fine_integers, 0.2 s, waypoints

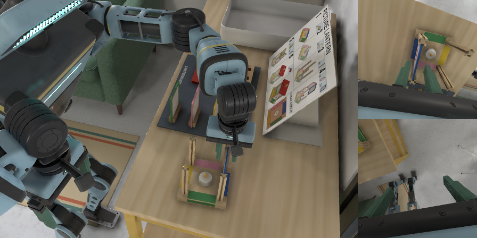R 365 -257 292, 0 0 -100, 0 -100 0, 110. L 604 55 156, 1 0 -100, -98 -18 -1, 30. Base. Camera 695 -487 904, -26 61 -75, 92 39 0
36493,-25675,29155,-31411,7,4,11000,60398,5523,15606,-24142,20044,-98,3000,0,0,0

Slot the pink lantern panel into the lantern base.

36480,-25600,29152,-31413,7,7,11000,55901,11135,19125,-24151,20045,-73,3000,-8,-23,1
